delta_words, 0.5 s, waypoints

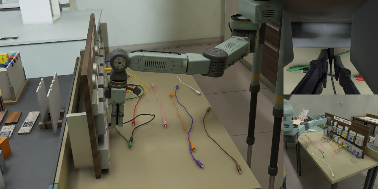R -140 660 1245, -12 99 -1, -10 0 99, 11. Base. Camera 723, -3 41 91, 100 7 0

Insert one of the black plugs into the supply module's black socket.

R left 3 down 1 away 1 tipleft 1 close 11 B500500500
